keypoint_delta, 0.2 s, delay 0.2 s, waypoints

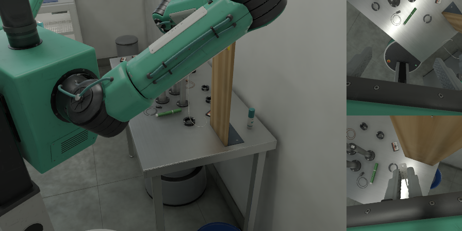R 54 460 1035, 39 84 38, 70 0 -71, 12. L -85 307 1220, 0 100 0, 74 0 -67, 110. Camera 821, -2 56 83, 100 3 0

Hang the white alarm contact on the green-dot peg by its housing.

R483457507579466472549466480 L500500501500501499500501499
